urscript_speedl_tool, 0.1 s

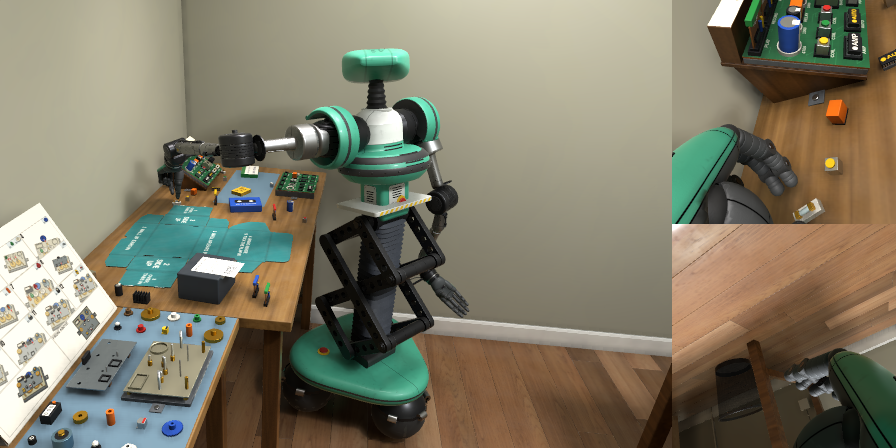R 548 1095 1745, 40 1 -91, 60 75 27, 96, tips 15 -12 123, 21 106 124, 4 106 125, -13 107 122, -28 104 102. L -517 701 1752, 0 100 0, 48 0 -87, 29, tips 15 -25 124, 24 -68 125, 7 -69 125, -10 -40 66, -21 -39 60. Base. Camera 1546, 3 41 91, 100 -7 0

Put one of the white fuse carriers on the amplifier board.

speedl(in_tool([0.000, 0.000, 0.000, 0.00, 0.00, 0.00]), a=5) # right
rq_move(0) # right
set_thumb([0.000, 0.000, 0.000]) # right
set_index([0.000, 0.000, 0.000]) # right
set_middle([0.000, 0.000, 0.000]) # right
set_ring([0.000, 0.000, 0.000]) # right
set_little([0.000, 0.000, 0.000]) # right
speedl(in_tool([0.000, -0.002, 0.067, 0.00, 0.00, 0.00]), a=5) # left
rq_move(180) # left
set_thumb([0.000, 0.000, 0.000]) # left
set_index([0.000, 0.000, 0.000]) # left
set_middle([0.000, 0.000, 0.000]) # left
set_ring([0.000, 0.000, 0.000]) # left
set_little([0.000, 0.000, 0.000]) # left
set_base([0.000, 0.000, 0.00])
